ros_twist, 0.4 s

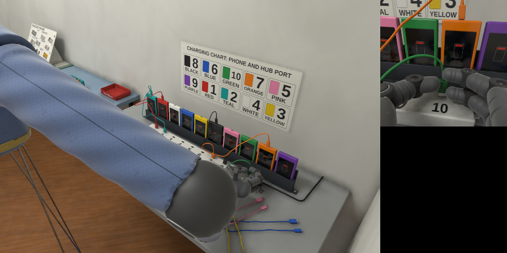R 786 -512 914, 97 20 -15, 20 -98 -2, 5, tips 0 -17 159, 15 7 162, -15 14 161. Base. Camera 39 -950 1661, 58 61 -54, 73 -69 1

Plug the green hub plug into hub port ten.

twist: {linear: {x: 0.001, y: 0.002, z: -0.007}, angular: {x: 0.00, y: 0.00, z: 0.00}}
gripper: {position: 0.000}
thumb: {thumb_x: 0.000, thumb_y: -0.004, thumb_z: 0.004}
index: {index_x: 0.000, index_y: 0.004, index_z: 0.002}
middle: {middle_x: 0.000, middle_y: 0.003, middle_z: 0.002}
cmd_vel: {linear: {x: 0.000, y: 0.000}, angular: {z: 0.000}}
